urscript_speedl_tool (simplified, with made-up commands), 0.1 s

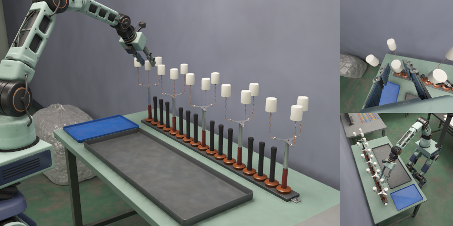R -112 371 1848, 33 71 62, 88 0 -47, 46. Base. Camera 696, -1 32 95, 100 2 0

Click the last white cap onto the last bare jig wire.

speedl(in_tool([0.000, 0.000, 0.000, 0.00, 0.00, 0.00]), a=5)
rq_move(171)
set_base([0.000, 0.000, 0.00])
